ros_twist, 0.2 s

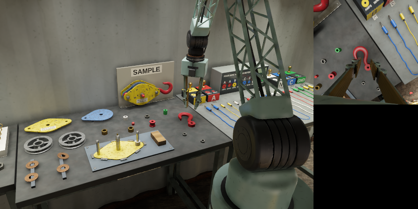R -162 -658 104, 1 1 -100, -72 69 0, 38. Camera 520 376 694, -38 -82 -44, -91 42 1

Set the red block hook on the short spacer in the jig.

twist: {linear: {x: -0.002, y: -0.003, z: -0.106}, angular: {x: -0.01, y: -0.04, z: -0.01}}
gripper: {position: 0.038}
